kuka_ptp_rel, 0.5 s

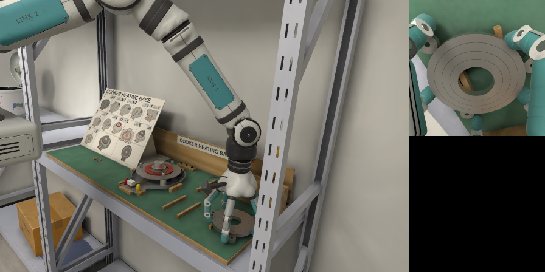R joints 41 55 86 0 39 -59, 510 -393 36, 0 0 -100, 95 30 0, 132, tips 0 -81 147, 58 -19 147, 36 49 147, -48 65 147, -61 -20 147. Torso joints 839. Base. Camera -56 -703 451, 77 58 -28, 62 -78 6

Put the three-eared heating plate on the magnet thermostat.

PTP_REL {A1 0.10, A2 -0.13, A3 0.06, A4 0.02, A5 0.07, A6 -0.11}
GRIP(117.0)
